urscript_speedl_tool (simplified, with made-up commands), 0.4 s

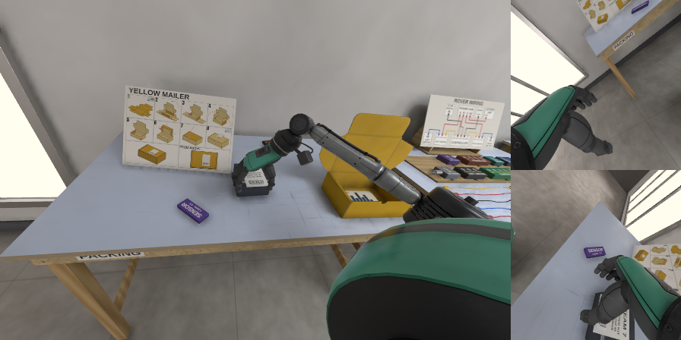R 43 357 430, 5 100 8, -99 6 -12, 76, tips 15 2 124, 21 92 126, 4 92 125, -13 93 122, -27 95 107. L -495 341 -240, -2 100 8, 17 8 -98, 83, tips 14 2 124, 21 -96 125, 4 -96 125, -12 -96 121, -28 -97 106. Base. Head -40 26. Camera 1249, 7 57 82, 99 -13 0

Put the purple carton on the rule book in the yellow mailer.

right: speedl(in_tool([0.002, 0.145, 0.012, -0.05, 0.05, -0.62]), a=5)
right: rq_move(54)
right: set_thumb([0.000, 0.000, 0.000])
right: set_index([0.000, 0.000, 0.000])
right: set_middle([0.000, 0.000, 0.000])
right: set_ring([0.000, 0.000, 0.000])
right: set_little([0.000, 0.000, 0.000])
left: speedl(in_tool([0.000, 0.000, 0.000, 0.00, 0.00, 0.00]), a=5)
left: rq_move(34)
left: set_thumb([0.000, 0.000, 0.000])
left: set_index([0.000, 0.000, 0.000])
left: set_middle([0.000, 0.000, 0.000])
left: set_ring([0.000, 0.000, 0.000])
left: set_little([0.000, 0.000, 0.000])
set_base([0.000, 0.000, 0.000])
set_head([0.00, 0.00])
